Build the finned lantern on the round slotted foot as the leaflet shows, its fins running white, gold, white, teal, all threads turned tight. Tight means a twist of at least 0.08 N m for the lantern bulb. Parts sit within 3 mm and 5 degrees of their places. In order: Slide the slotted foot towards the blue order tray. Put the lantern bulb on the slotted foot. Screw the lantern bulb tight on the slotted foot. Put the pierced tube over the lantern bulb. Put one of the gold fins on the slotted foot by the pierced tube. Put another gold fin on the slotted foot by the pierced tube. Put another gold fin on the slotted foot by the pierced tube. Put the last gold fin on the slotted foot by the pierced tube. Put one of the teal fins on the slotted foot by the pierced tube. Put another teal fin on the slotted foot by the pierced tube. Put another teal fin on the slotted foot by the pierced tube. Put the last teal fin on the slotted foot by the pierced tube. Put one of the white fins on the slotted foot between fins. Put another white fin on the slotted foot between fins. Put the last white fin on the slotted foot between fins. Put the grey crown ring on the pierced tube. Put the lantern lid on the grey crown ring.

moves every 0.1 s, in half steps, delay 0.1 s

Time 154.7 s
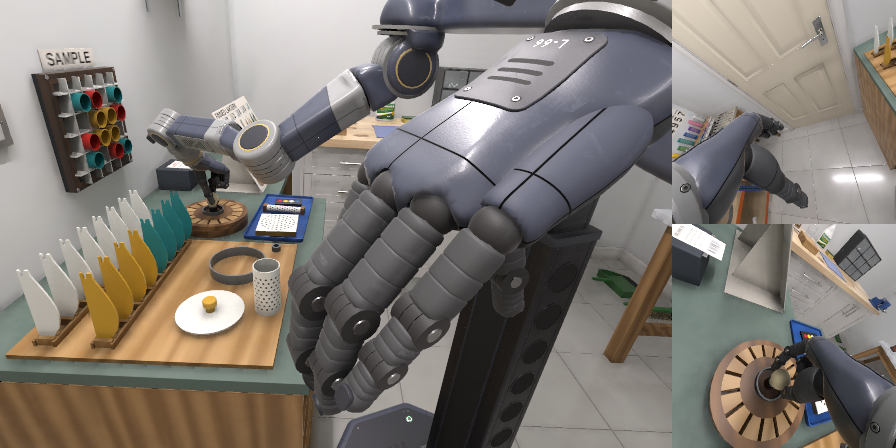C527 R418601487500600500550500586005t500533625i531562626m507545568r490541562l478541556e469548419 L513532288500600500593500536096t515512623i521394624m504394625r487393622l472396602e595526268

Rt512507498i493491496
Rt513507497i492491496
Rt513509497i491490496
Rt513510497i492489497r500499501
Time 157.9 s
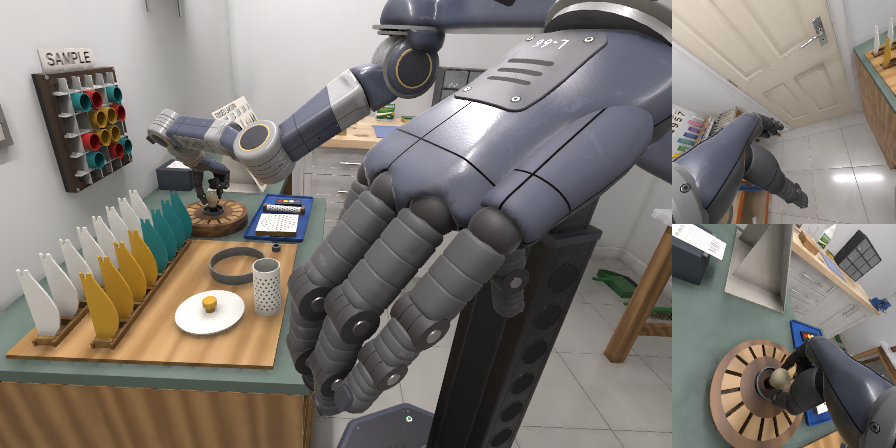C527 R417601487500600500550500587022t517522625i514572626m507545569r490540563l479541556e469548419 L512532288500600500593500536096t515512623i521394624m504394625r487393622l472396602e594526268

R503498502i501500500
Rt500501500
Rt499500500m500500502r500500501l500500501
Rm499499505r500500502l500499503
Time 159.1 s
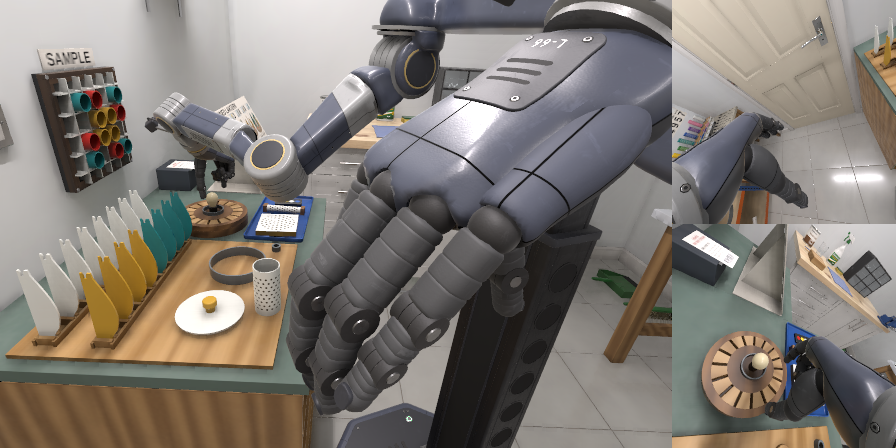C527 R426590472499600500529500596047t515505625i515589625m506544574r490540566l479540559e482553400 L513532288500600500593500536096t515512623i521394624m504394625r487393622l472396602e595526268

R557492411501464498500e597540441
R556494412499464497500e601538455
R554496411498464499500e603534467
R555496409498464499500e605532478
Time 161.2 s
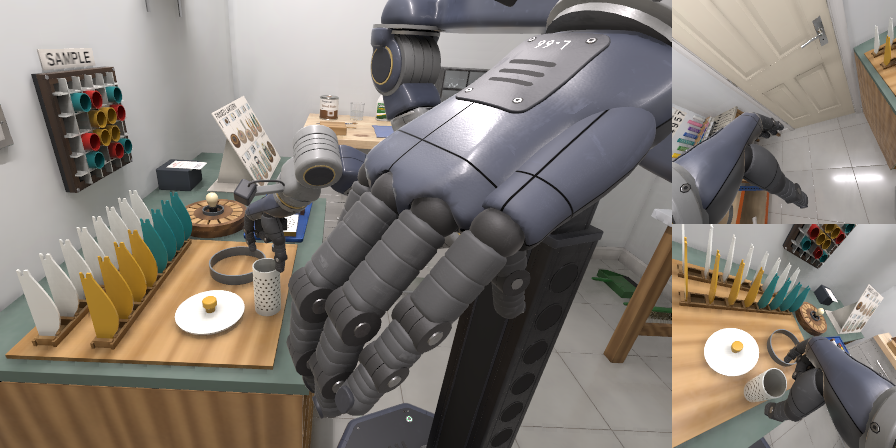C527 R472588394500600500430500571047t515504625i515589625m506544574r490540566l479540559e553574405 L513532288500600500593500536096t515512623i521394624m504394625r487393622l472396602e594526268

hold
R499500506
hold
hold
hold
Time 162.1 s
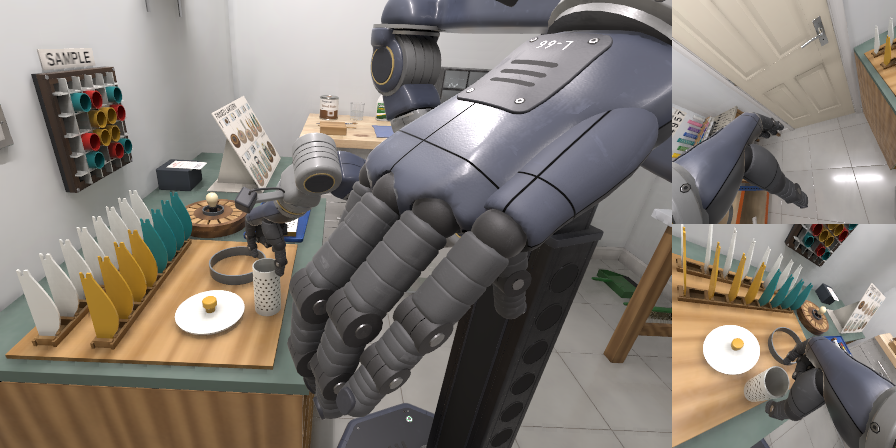C527 R472593395501600501429500571041t515508625i515584626m506544574r490540566l479540559e553576409 L513532288500600500593500536096t515512623i521394624m504394625r487393622l472396602e594526268

R501522503t500503500i500497500
R502512501i500495500
R502506501t500503500
Rt500503500i500495500
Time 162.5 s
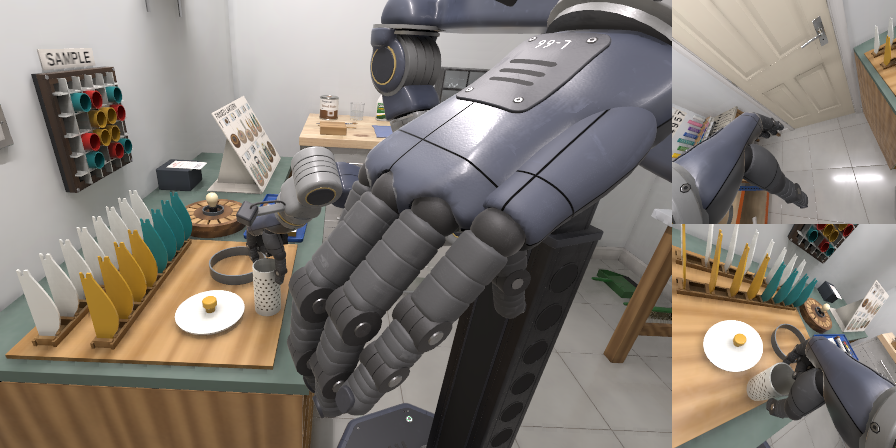C527 R472597395500600501429500571036t515511625i515580626m506544574r490540566l479540559e553577412 L513532288500600500593500536096t515512623i521394624m504394625r487393622l472396602e594526268

Rt500504500i500495500
Rt500504500i500494500
Rt500504500i500497500
R500496507t500503499i500496499
R492478521500496500500t500507499i501492498m500500498r500500498l500500498
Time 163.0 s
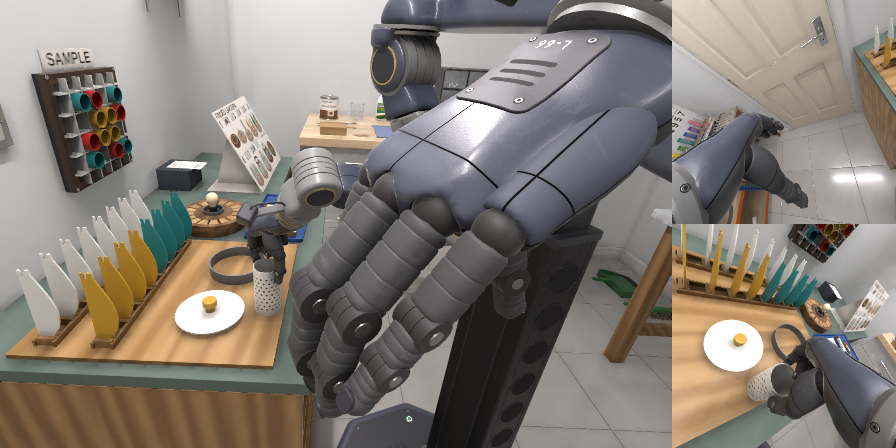C527 R472597395500600501429500571031t515514625i515576626m506543574r490540566l479540559e553577412 L513532288500600500593500536096t515512623i521394624m504394625r487393622l472396602e594526268

R479460541500492500500t500511499i501487498m500500497r500500497
R463458564497490501500i501489498m500500497l501500497
R452464583497486501500t501513498i501488498m500500497r500500497e469508498
R448468593500482500500m500500497r500500497l501501498e463508497
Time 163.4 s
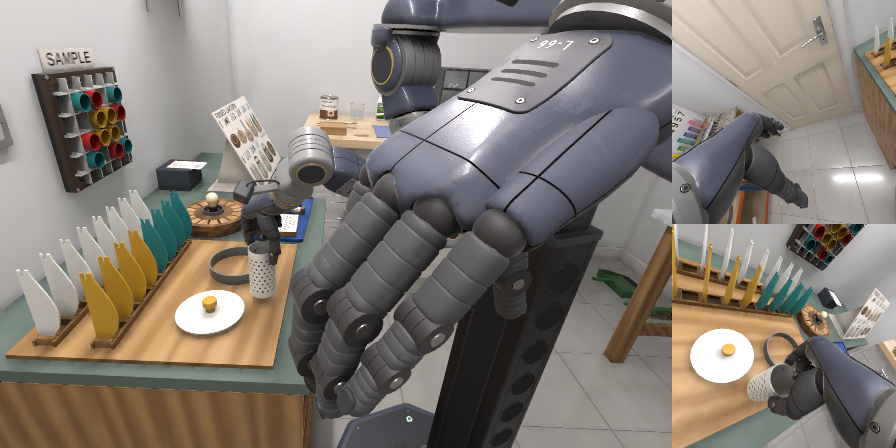C527 R466589405501600500425501566029t515514624i515574625m506544571r490540563l479540557e548578411 L513532288500600500593500536096t515512623i521394624m504394625r487393622l472396602e594526268

R448472593502482501500m500500497l501500498e455506490
R448474593501484503500t501512499m500500497r500500497l500500498
R448472593499484502500
R448472590500482500500m500500497r500501497l500500498
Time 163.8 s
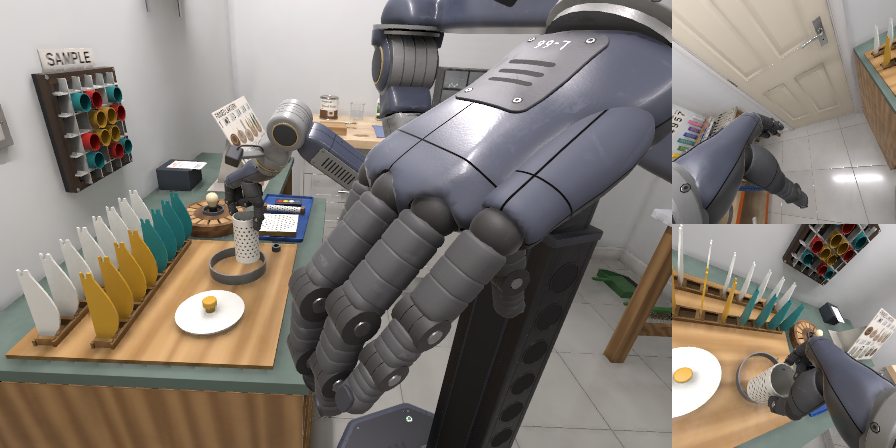C527 R454583426501600500417501556029t515514624i515574625m506544567r490540560l479540554e535578406 L513532288500600500593500536096t515512623i521394624m504394625r487393622l472396602e594526268

R447474592502482501500
R447474592501482503500m500500497r500501498l500501498
R447474592499482502500
R445474593499484502500e375458503
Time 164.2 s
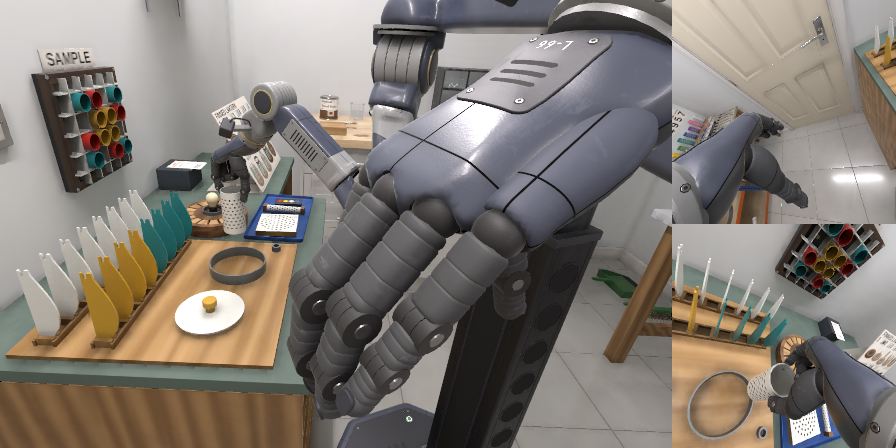C527 R442577446501600500410501544029t515514624i515574625m506544564r490541557l478540552e510572401 L513532288500600500593500536096t515512623i521394624m504394625r487393622l472396602e594526268

R445474593499484502500m500501499r500501499l500501499e379454520
R447472592501482503500e389454539
R447472592501482503500e399454554
R447474592499482502500r499502499e409450565
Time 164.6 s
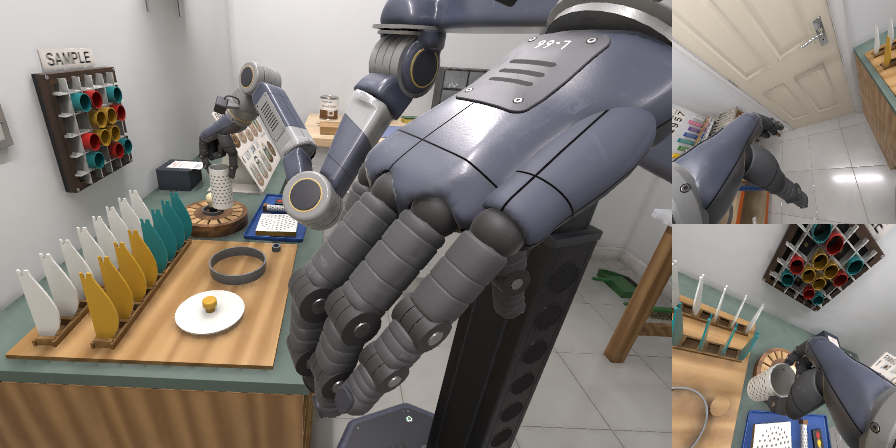C527 R432572464501600500406501533030t515514624i515574625m506544563r490542556l478542551e490564406 L513532288500600500593500536096t515512623i521394624m504394625r487393622l472396602e595526268

R448478590499482502500e424450571
R451492580501482503500e444460569
R461508567502482501500
R476524537500488500500
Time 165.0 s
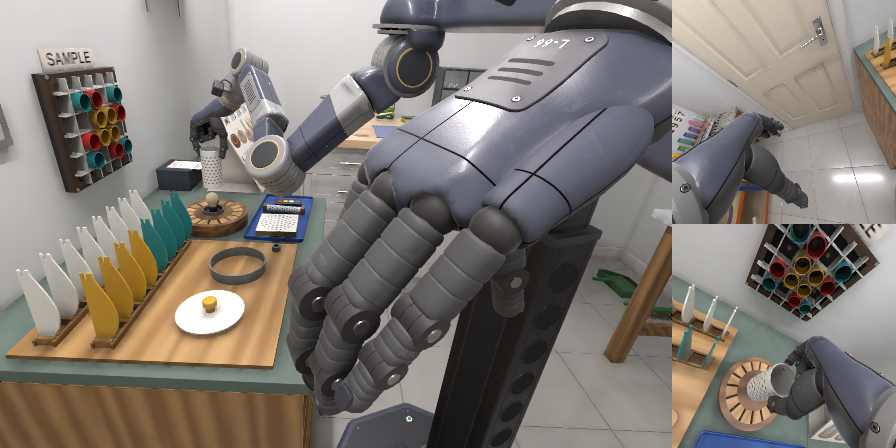C527 R419568485500600500402500518030t515514624i515574625m506545563r490543556l478542551e471553425 L513532288500600500593500536096t515512623i521394624m504394625r487393622l472396602e595526268

R492538509499494502500
R499552497
R500558496
R499550497
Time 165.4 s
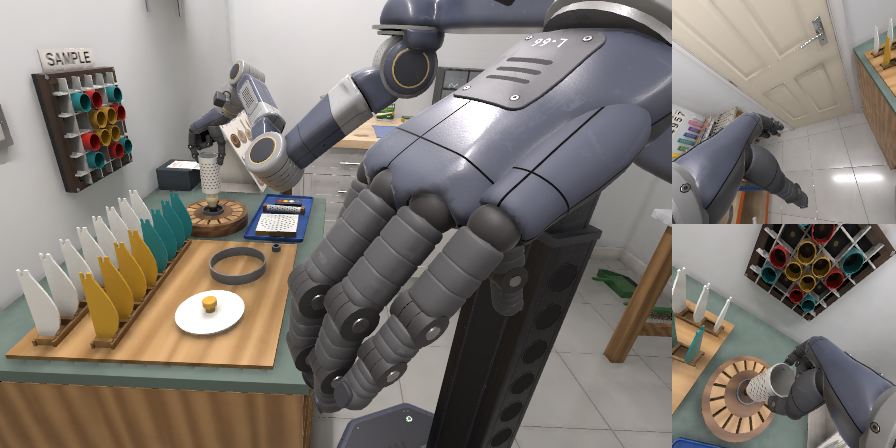C527 R417578489500600500401500514030t515514624i515574625m506545563r490543556l478542551e475557425 L513532288500600500593500536096t515512623i521394624m504394625r487393622l472396602e594526268

R503538499
R502522501
R502508501
hold
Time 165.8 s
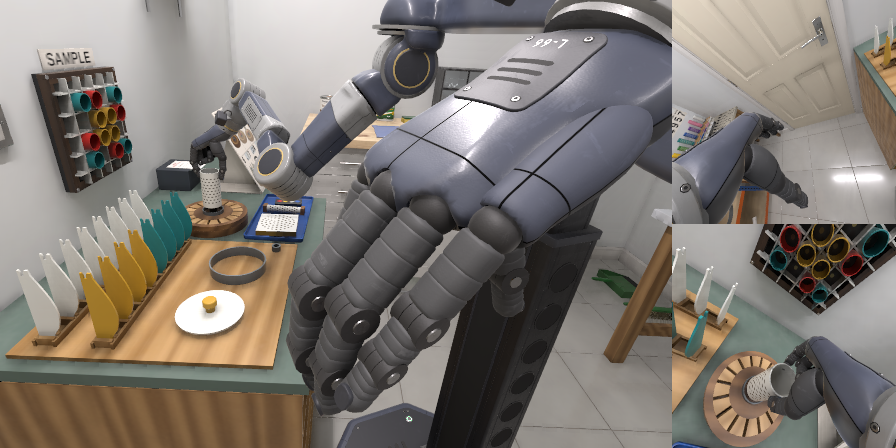C527 R417585488500600500401500514030t515514624i515574625m506545563r490543556l478542551e477560425 L513532288500600500593500536096t515512623i521394624m504394625r487393622l472396602e594526268

hold
hold
hold
R503498499
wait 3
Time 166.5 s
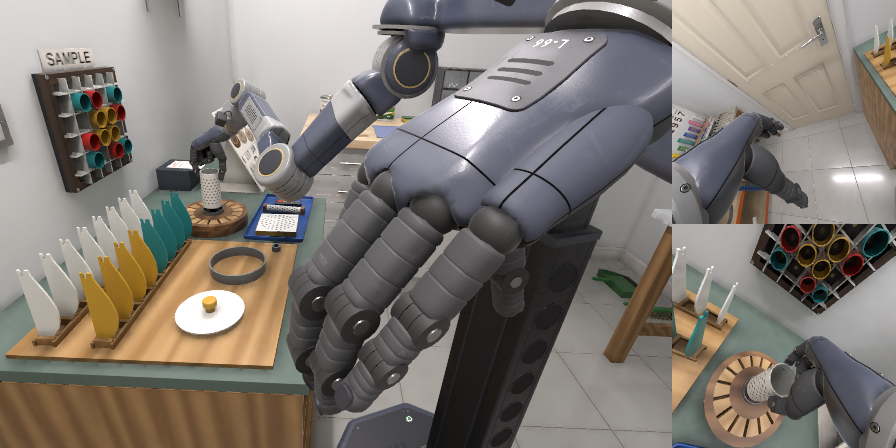C527 R417585488500600500401500514030t515514624i515574625m506545563r490543556l478542551e477560425 L513532288500600500593500536096t515512623i521394624m504394625r487393622l472396602e594526268

R503502499
R503506499
R502508501
R502510501
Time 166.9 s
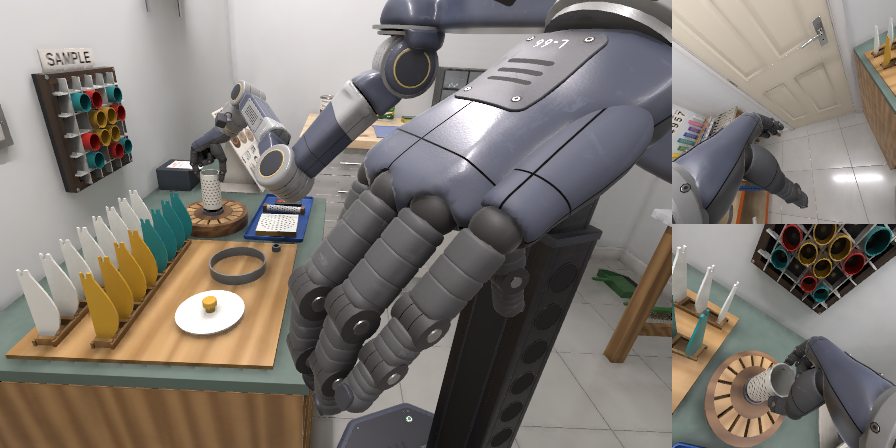C527 R417586488500600500401500514030t515514624i515574625m506545563r490543556l478542551e478560425 L513532288500600500593500536096t515512623i521394624m504394625r487393622l472396602e594526268

R503510502
R502508501
R502508501
R502508501
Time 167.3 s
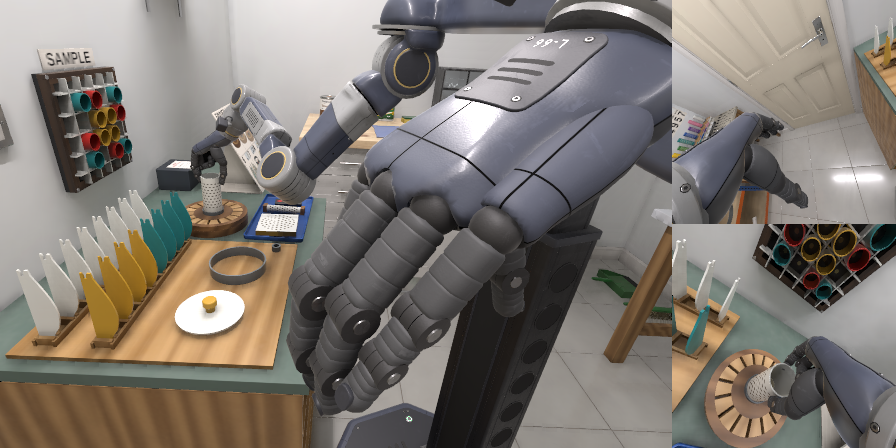C527 R418589488500600500401500514030t515514624i515574625m506545563r490543556l478542551e479561425 L513532288500600500593500536096t515512623i521394624m504394625r487393622l472396602e594526268

R503508499e500498496
R503508499
R502506501
hold
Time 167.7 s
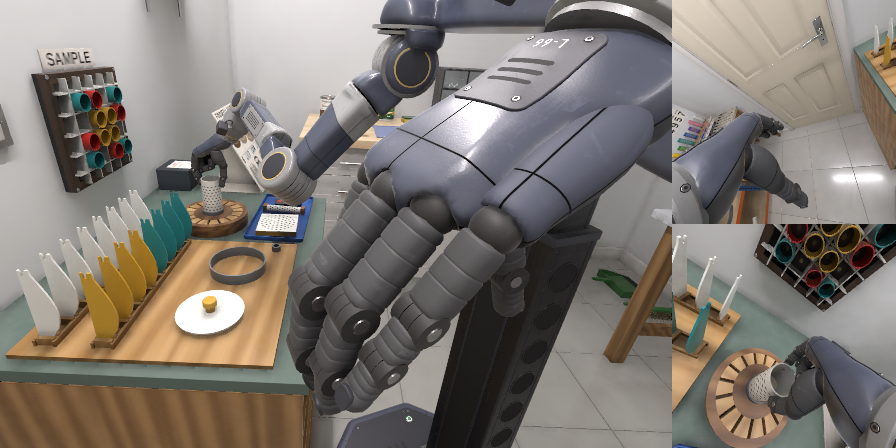C527 R417590488499600500401499514030t515514624i515574625m506545563r490543556l478542551e479561424 L513532288500600500593500536096t515512623i521394624m504394625r487393622l472396602e595526268

R502504501
R502504501
hold
R502500501
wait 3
R502498501
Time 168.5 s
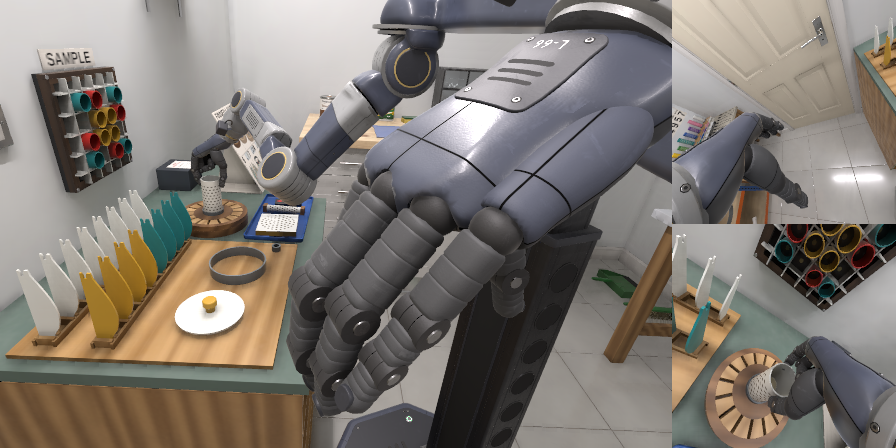C527 R417590488500600500401500514030t515514624i515574625m506545563r490543556l478542551e479561424 L513532288500600500593500536096t515512623i521394624m504394625r487393622l472396602e594526268

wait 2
R502500501
Rt500509499i501492499
R502502501t500503500i500498500
Rt500499500i500501500
R503502502t500497500i500502500
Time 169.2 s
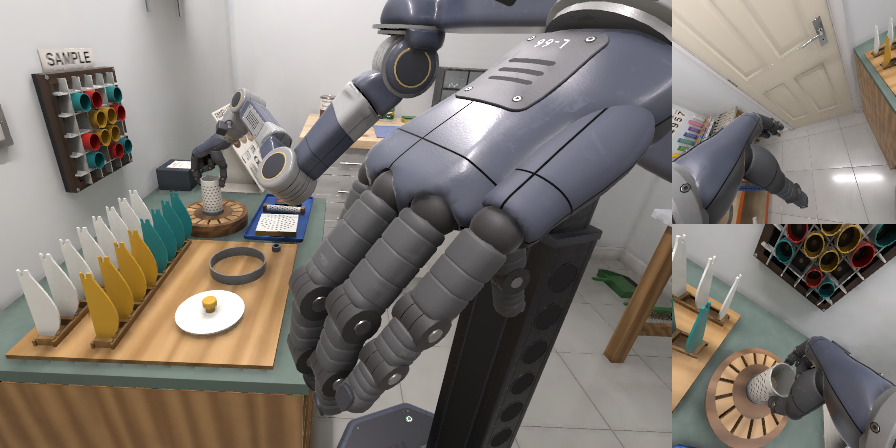C527 R417590488500600500401500514031t515514624i515575626m506545563r490543556l478542551e479561424 L513532288500600500593500536096t515512623i521394624m504394625r487393622l472396602e595526268

Rt500496500i500503500
Rt500495500i500505500m500500501
Rt500495500i500509500m500499505r500499502l500500503
Rt500497500m500500506r500498506l501498505
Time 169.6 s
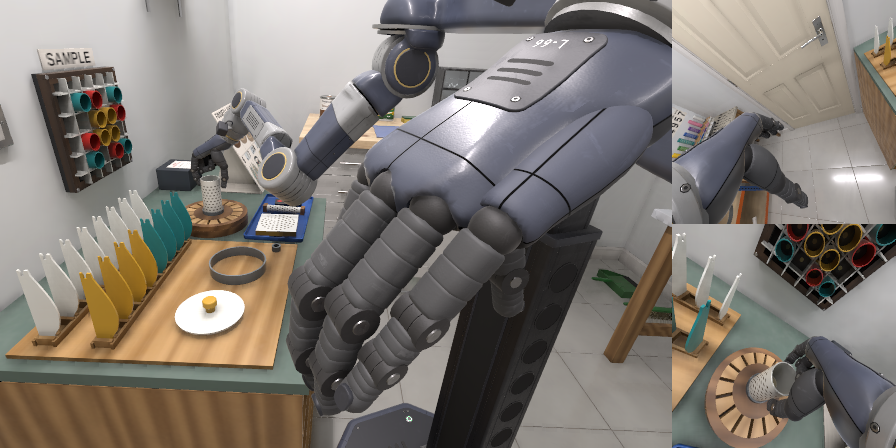C527 R418591488500600500401500514039t515509624i515581626m506544565r490543556l478542552e479561424 L513532288500600500593500536096t515512623i521394624m504394625r487393622l472396602e595526268

Rt500499500m500500506r500498504l500499503
Rm500500506r500498506l501498505
Rm500499505r500499505
hold
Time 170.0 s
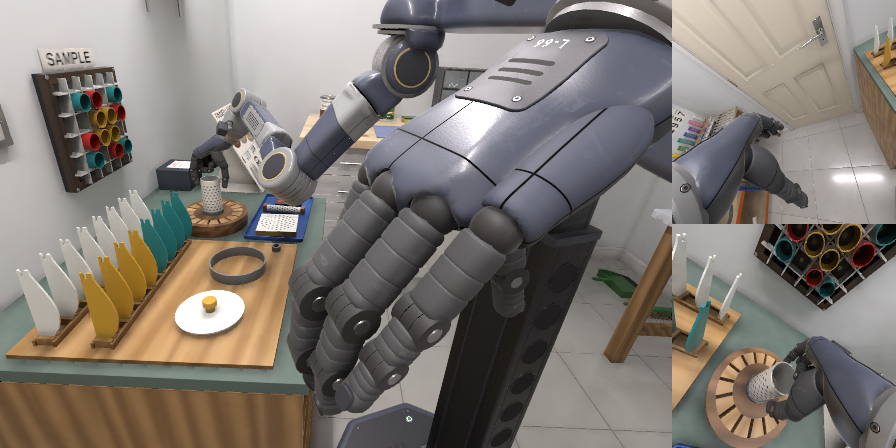C527 R418591488500600500401500514042t515507624i515585625m506544573r490540563l478539558e479561424 L513532288500600500593500536096t515512623i521394624m504394625r487393622l472396602e595526268

R502494501l500500502
R502476501r500500501
R502460501r500500501
R502460501
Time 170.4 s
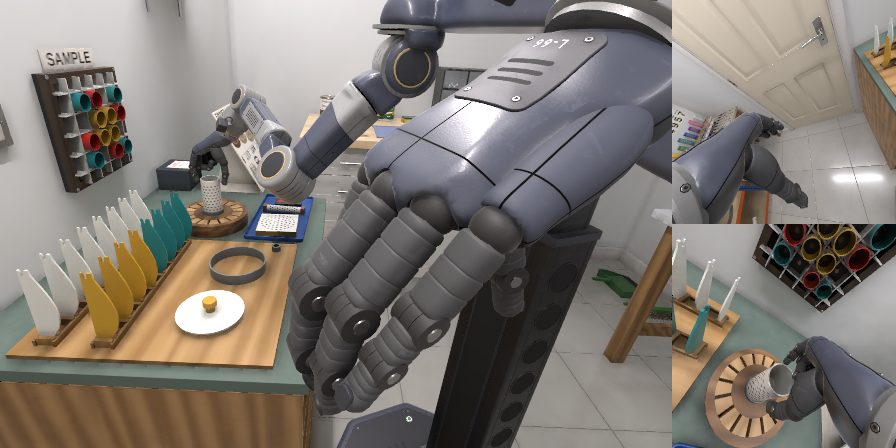C527 R418586488500600500401500514042t515507624i515585625m506543574r490540566l478539559e477560424 L513532288500600500593500536096t515512623i521394624m504394625r487393622l472396602e595526268

R503470499
R502482501
hold
hold
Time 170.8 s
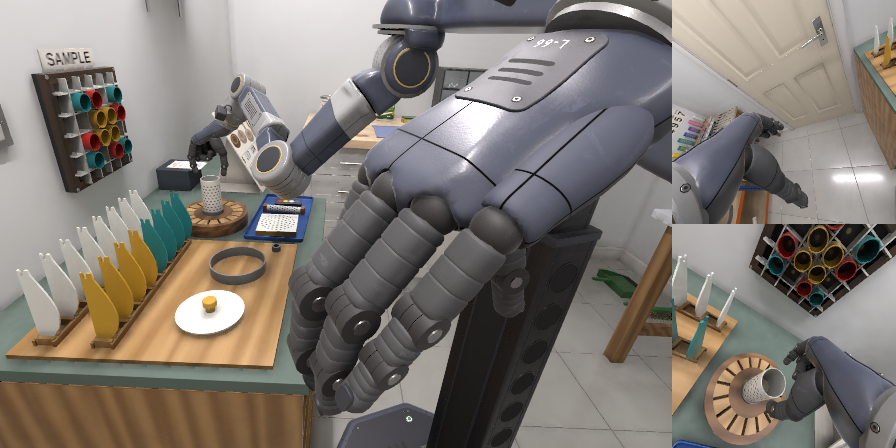C527 R418582488500600500401500514042t515507624i515585625m506543574r490540566l478539560e476558425 L513532288500600500593500536096t515512623i521394624m504394625r487393622l472396602e595526268

R502500497500498500500
R501496475500488500500t500509500i500491500
R501492450501478498500t500511500i500488500
R502488429503472499500t500511500i500488500e513506470
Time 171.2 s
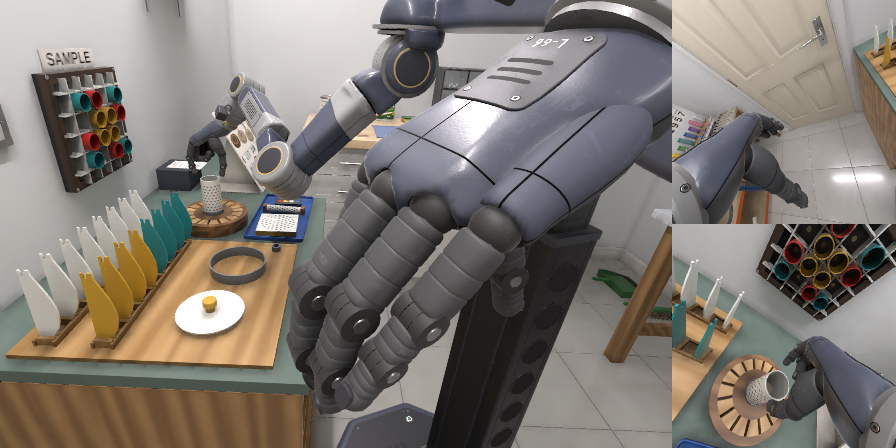C527 R418581482500600500400500505032t515514624i515578626m506543574r490540566l478539560e477559423 L513532288500600500593500536096t515512623i521394624m504394625r487393622l472396602e595526268

R503486416502468501500t500509500i500487500e516506465
R503486411500466500500t500509500i500487500e515506470
R502486413500464500500t500509500i500493500e514506471
R501486415500464500500t500504500
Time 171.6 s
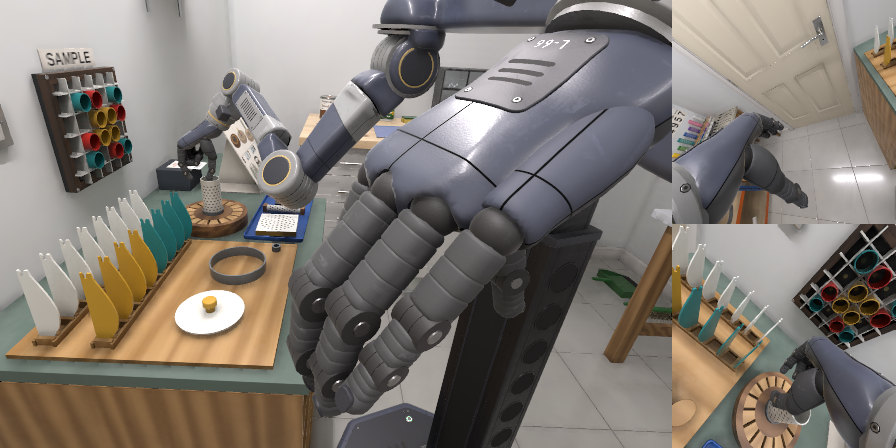C527 R418578465500600502401500483015t514524625i515565626m506543574r490540566l478539560e480561417 L513532288500600500593500536096t515512623i521394624m504394625r487393622l472396602e595526268

R501488415500464500500t501504499i501493498r500500499l501500499
R502490413500464500500t500503500i500498500r500500501l501500500
R502492413500464500500t500502500i500497500r500500501
R502494413500464500500t501506499i501496499m500500499r500500499l500500499
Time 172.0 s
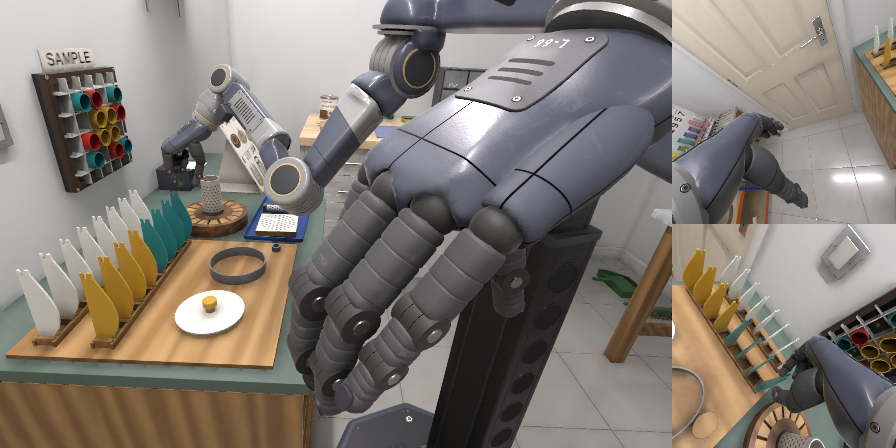C527 R417576443499600503412500453008t515529624i515561625m506543574r490540566l479539559e485562411 L513532288500600500593500536096t515512623i521394624m504394625r487393622l472396602e594526268

R502494413500464500500t500501500i500499500m500500501r501500500l500500501e513498473
R504498414499466502500t500501500i500502500r501500500l500500501e513496473
R502500413499466502500r500500501l500500501e514498476
R502502413502464501500
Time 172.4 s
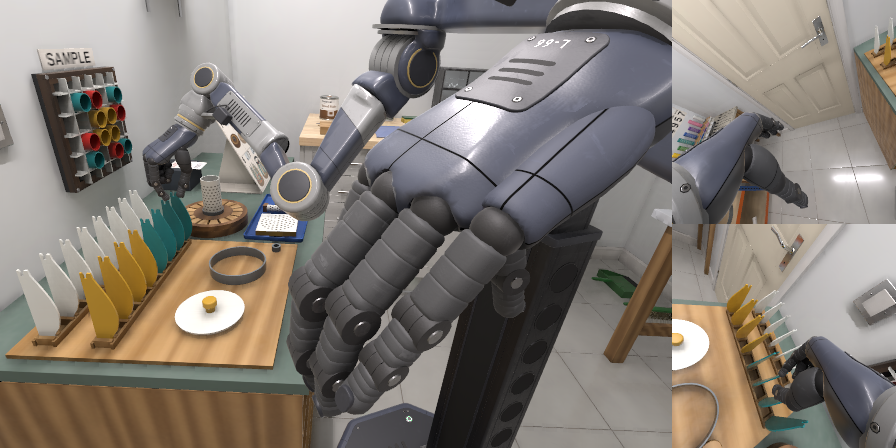C527 R418575426498600503425500434006t515531624i516561625m506543575r491540566l479539560e487562406 L513532288500600500593500536096t515512623i521394624m504394625r487393622l472396602e595526268

R501502415502464501500
R503506416499466502500
R503510416499466502500
R503514416499464502500
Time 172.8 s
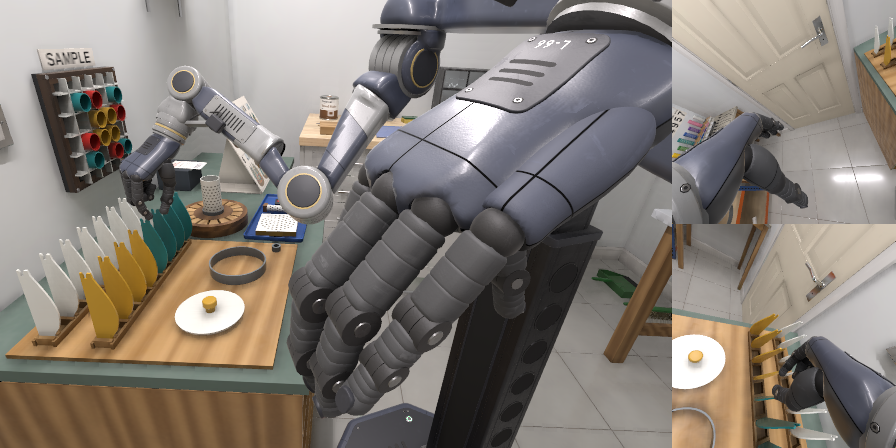C527 R418577404496600503449500414006t515531624i516561625m506543575r490540566l479539560e491562402 L513532288500600500593500536096t515512623i521394624m504394625r487393622l472396602e595526268

R502516418499464502500e504490481
R501518415499464502500
R501518415499466502500
R502520418499466502500
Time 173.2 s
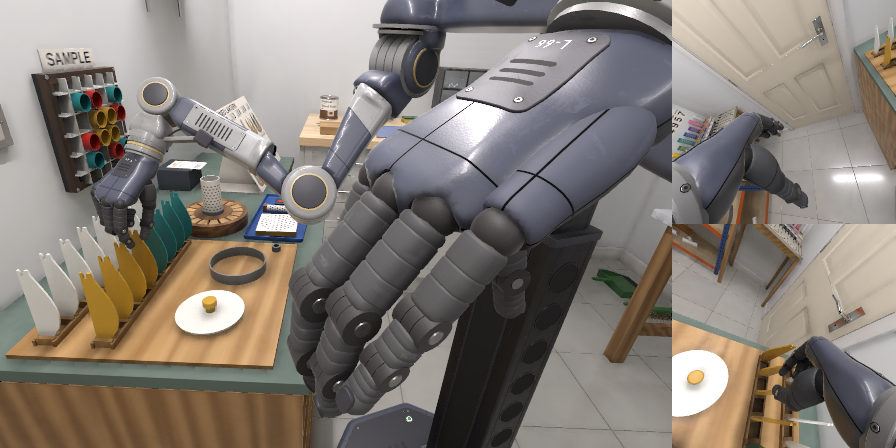C527 R418581384495600502474500403006t515531624i516561625m506543575r490540566l479539560e491560398 L513532288500600500593500536096t515512623i521394624m504394625r487393622l472396602e595526268

R498522420499466502500
R488528430499470502500
R479534444499476502500
R476532470499486502500
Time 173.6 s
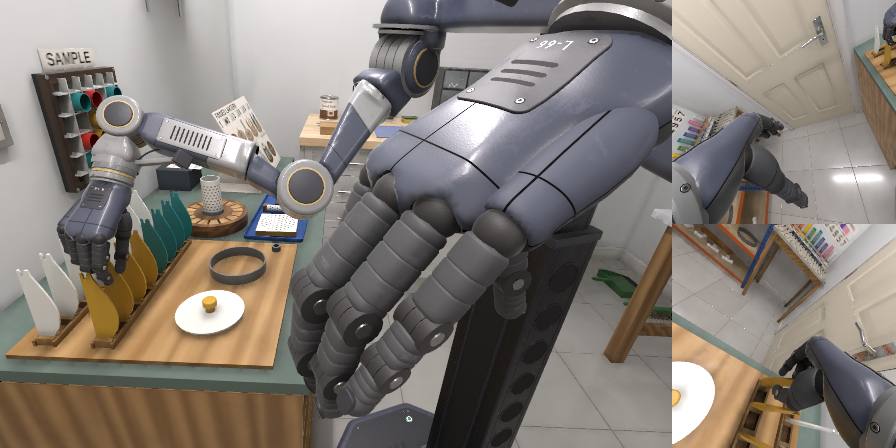C527 R415588368494600501498501400006t515531624i516561625m506543575r490540566l479539560e488556397 L513532288500600500593500536096t515512623i521394624m504394625r487393622l472396602e595526268

R475524495
R484512504
R495502504
R501500503
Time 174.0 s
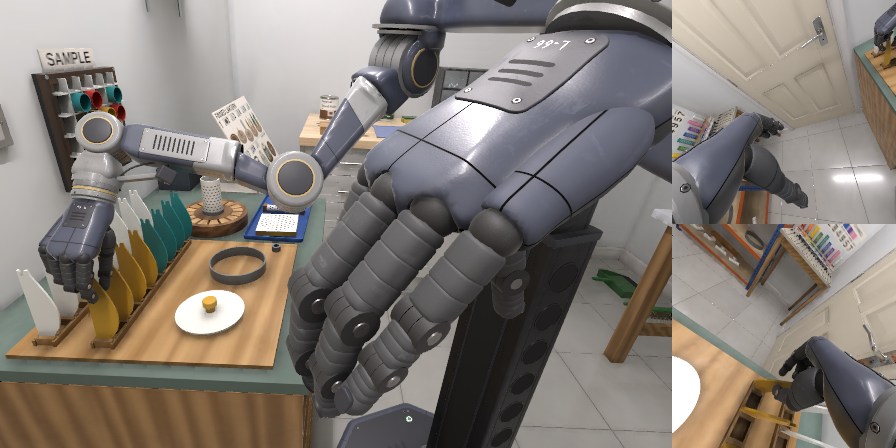C527 R411591367494600500500500400006t515531624i516561625m506543575r490540566l479539560e485555398 L513532288500600500593500536096t515512623i521394624m504394625r487393622l472396602e595526268

hold
hold
hold
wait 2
R501498505
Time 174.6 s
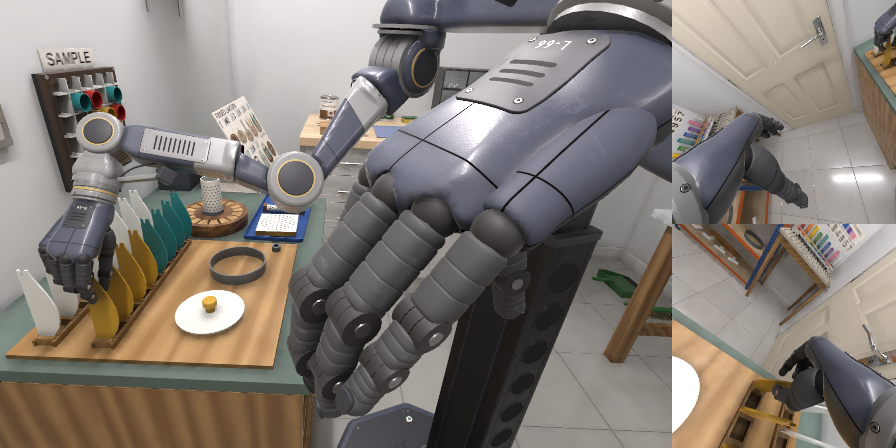C527 R411591367493600500499500400006t515531624i516561625m506543575r490540566l479539560e485555398 L513532288500600500593500536096t515512623i521394624m504394625r487393622l472396602e595526268

hold
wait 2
Rt500505500i500496500
hold
R501498503t500505500
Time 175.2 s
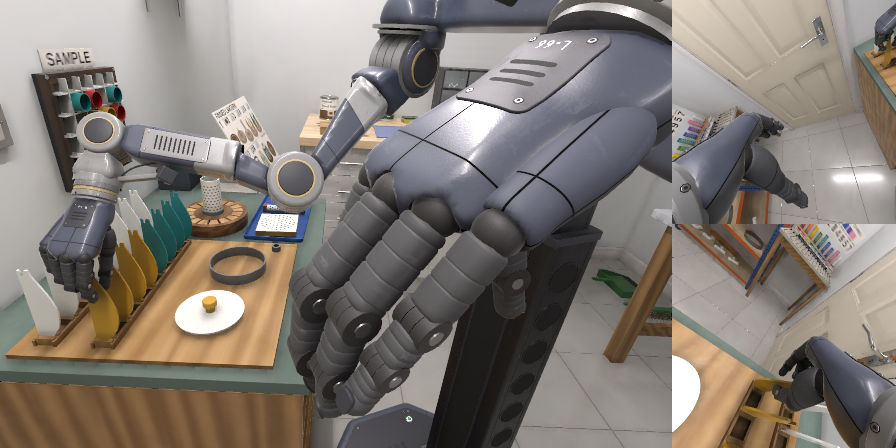C527 R411591367493600500499500400003t515533624i516560625m506543575r490540566l479539560e485555398 L513532288500600500593500536096t515512623i521394624m504394625r487393622l472396602e595526268

Rt500504500i501496500
Rt500499500
Ri500496500
Ri500496500
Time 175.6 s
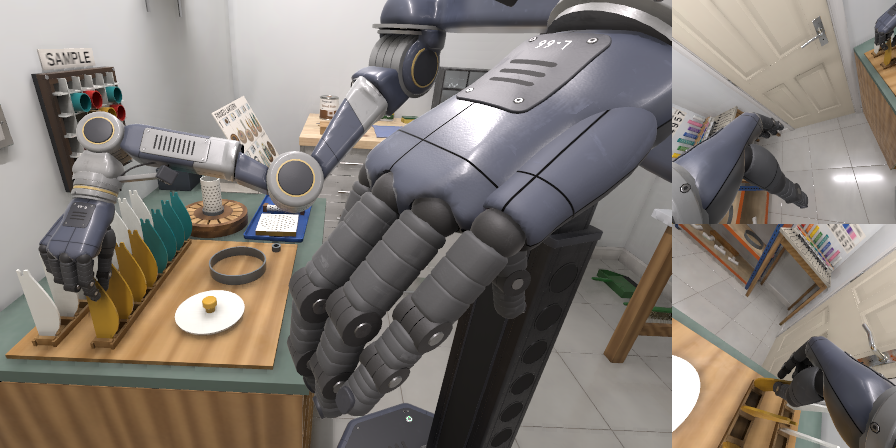C527 R411591367493600500499500400000t515535625i517556625m506543575r490540566l479539560e485555398 L513532288500600500593500536096t515512623i521394624m504394625r487393622l472396602e595526268

Ri500496500
Rt500505499i500498499m500500499r500500499l500500499
Rt500510497i501494497m500500497r500500497l500500497
Rt500503500i500499500m500500499r500501500l501500500
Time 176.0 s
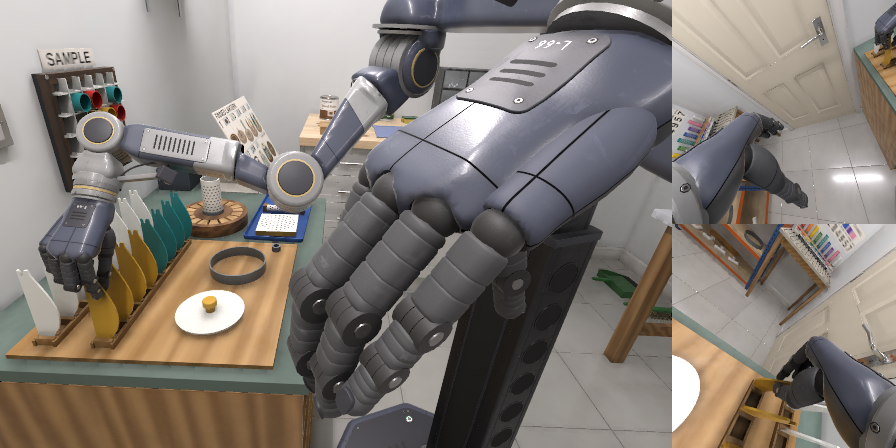C527 R411591367493600500499500400000t515535624i517551625m506543574r490540566l478539560e485555398 L513532288500600500593500536096t515512623i521394624m504394625r487393622l472396602e595526268

Rt500503499i500497499l501500500
Rt501507498i501493498m500500497r500501498l500500499
Rt501508497l500500497
Ri501493498m500500497
